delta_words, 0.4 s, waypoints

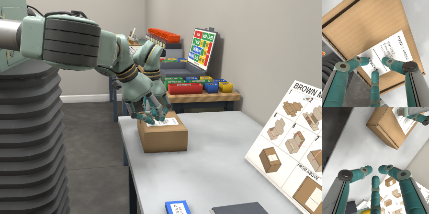R -17 311 927, 44 86 26, 84 -50 22, 16, tips 0 -16 147, 14 8 147, -14 9 146. L -14 387 1130, 8 100 2, 98 -8 15, 31, tips 0 24 147, 21 -12 147, -19 -12 147. Base. Camera 478, 1 29 96, 100 -2 0

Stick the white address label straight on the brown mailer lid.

R right 2 down 1 tipaway 0 open 3t500496500i503502500m496502500 L down 7 near 1 tipaway 0 open 5t500500500i500499502m493499502 B500500500
